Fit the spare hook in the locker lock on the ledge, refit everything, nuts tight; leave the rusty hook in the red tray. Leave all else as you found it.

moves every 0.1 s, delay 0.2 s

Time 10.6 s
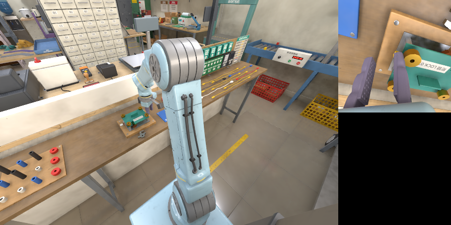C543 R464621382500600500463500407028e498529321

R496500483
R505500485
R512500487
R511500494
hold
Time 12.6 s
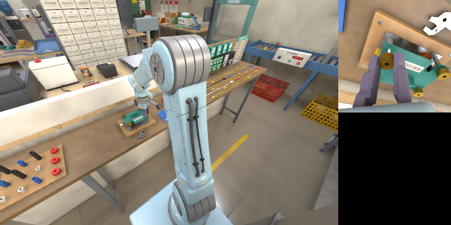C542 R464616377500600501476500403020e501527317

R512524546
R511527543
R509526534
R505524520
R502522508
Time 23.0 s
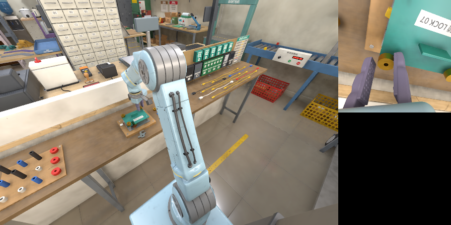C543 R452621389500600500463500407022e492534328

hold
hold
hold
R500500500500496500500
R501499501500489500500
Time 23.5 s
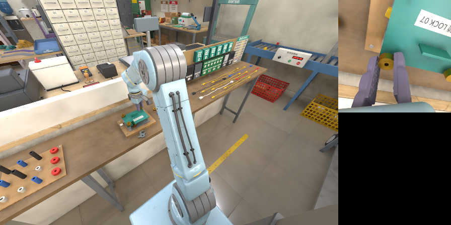C543 R452621389500600500463500407021e492534328

R502495501500487500500
R501487501
R505488509
R512500524
R519513538
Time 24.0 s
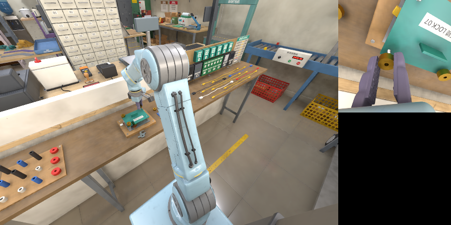C542 R453617391500600500476500403021e493533328

R523520543
R522523541
R519524536
R514523526
R507522513
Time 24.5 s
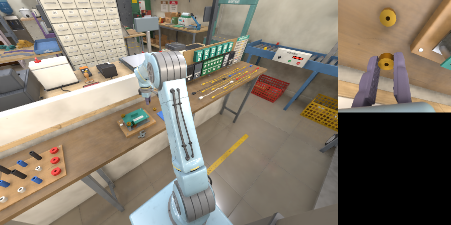C543 R465629413500600500476500403021e494543344

R501518503
R500512500
R500507500
R500503500
hold
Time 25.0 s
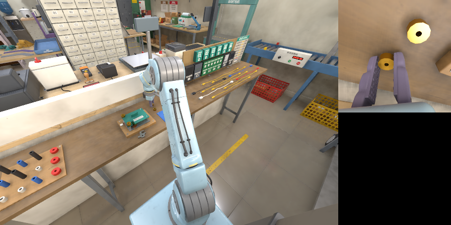C542 R466635415500600500476500403021e494547349

hold
R500500500
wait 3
R500500500500500500510
R500500500500500500508
hold
hold
R500497500
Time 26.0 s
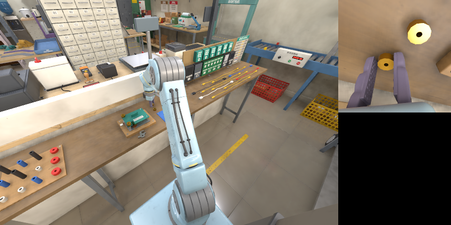C543 R466635415499600500476500403029e494547349

R500486499
R496475494500501499500
R485471483500504499500
R474473471500507500500
R467476462500511500500
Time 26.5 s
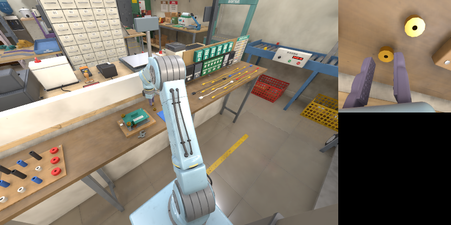C543 R463627412500600500473500404029e493543344

R464479458500513500500
R462482457500514500500
R463484457500515500500
R463487457500514500500
R464491458499512500500
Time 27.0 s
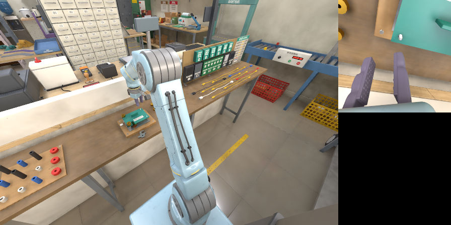C543 R444616390500600501451501413029e487534327

R470500466499509500500
R479509476500505500500
R489517487
R497520497
R501516502
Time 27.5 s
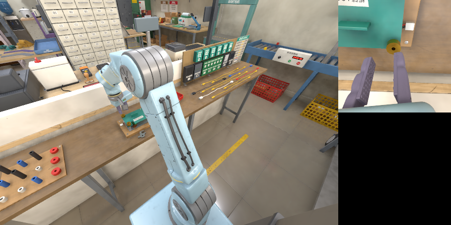C542 R431617374500600500439501421029e482533320

R501508501
R501502501
hold
R500500500
hold
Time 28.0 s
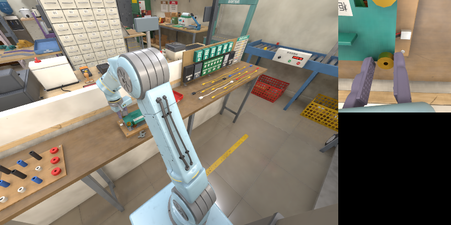C543 R431622374500600500439500421029e481534322

R500500500500500500472
hold
hold
hold
hold
hold
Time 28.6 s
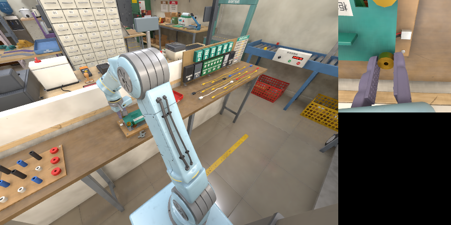C543 R431622374500600500439500421020e481534322

R500500500500494500500
R502500499500474500500
R504500498500456500500
R506500499500448500500
R505500500500453500500
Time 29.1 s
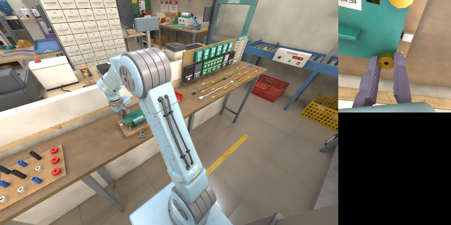C543 R432622374500600500471500404020e483534323

R504500501500473500500
R502500501500491500500
hold
hold
R501500501500501500510
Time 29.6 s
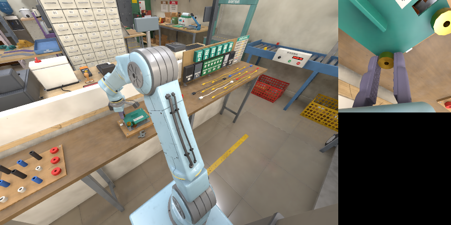C543 R433622373500600500515500401020e486533325

R501500501500501500509
hold
hold
R503500502
R509500505
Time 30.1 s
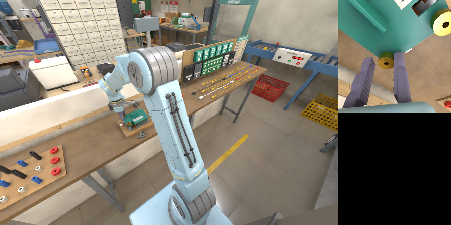C542 R433622373500600500515500401029e486533325

R513500508
R510500515
R502500520
R493500520
R487500512
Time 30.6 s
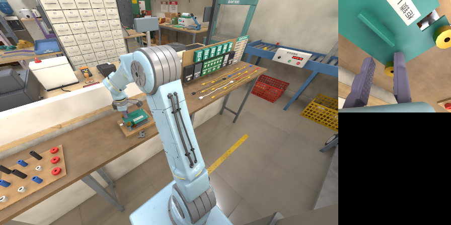C543 R437622378500600500515500401029e487534326

R482500504
R480500497
R485500490
R491500485
R496500480
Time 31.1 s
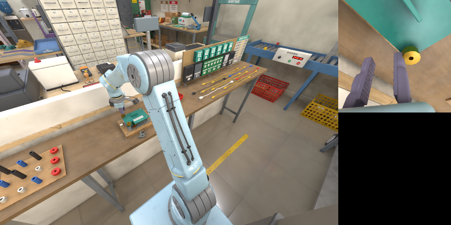C543 R430621380500600501515501401029e484537328

R506500480
R513500490
R518500496
R520500504
R515500508
